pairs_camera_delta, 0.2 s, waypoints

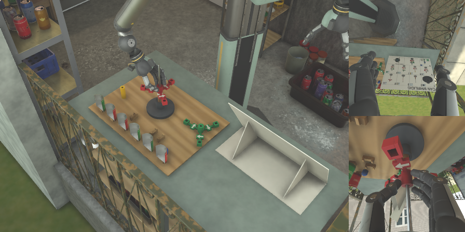R -72 -135 1562, 51 70 49, 38 -70 60, 24, tips 0 -21 145, 23 17 147, 0 20 148, -23 17 146. L 550 -249 1275, 0 67 75, 70 53 -48, 126, tips 0 76 145, 23 -74 147, 0 -74 147, -23 -74 147. Camera 1232, 0 -67 -75

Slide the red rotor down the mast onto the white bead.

R: position x=-1 y=-1 z=+0 grip=+5 thumb thumb_x=+0 thumb_y=-3 thumb_z=+0 index index_x=+0 index_y=+2 index_z=+0 middle middle_x=+0 middle_y=+3 middle_z=+0 ring ring_x=+0 ring_y=+2 ring_z=+0 | L: position x=+0 y=+0 z=+0 rotation rx=+0.0 ry=-0.1 rz=-0.1
